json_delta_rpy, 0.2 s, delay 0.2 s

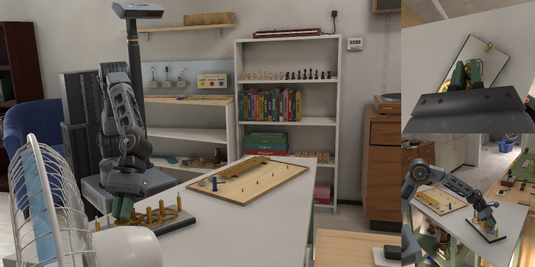R 574 -201 73, 40 -49 -78, -78 -63 0, 13. Base. Camera 1493 -548 512, -81 53 -24, 56 83 -5

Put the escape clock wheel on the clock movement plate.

{"arm": {"grip": 0.30}}
